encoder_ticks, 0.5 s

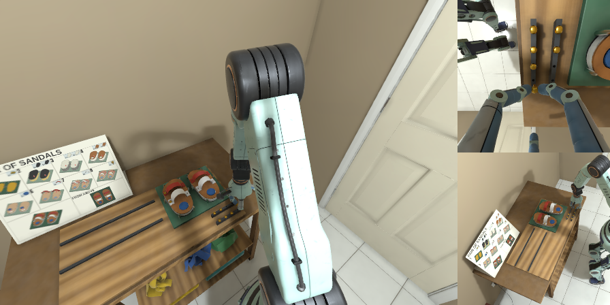R joints 41 24 129 13 22 -4, 261 -245 69, 0 0 -100, 66 -75 0, 71, tips 0 -13 147, 13 9 147, -88 51 135. Torso joints 278. Base. Camera 24 142 737, 46 -61 -65, -80 -60 0
2510,2319,3520,2197,2294,2007,71,0,-13,147,13,9,147,-88,51,135,278,0,0,2048

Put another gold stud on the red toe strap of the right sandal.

2488,2248,3470,2147,2412,2084,69,0,-12,146,11,6,146,-89,52,135,278,0,0,2048
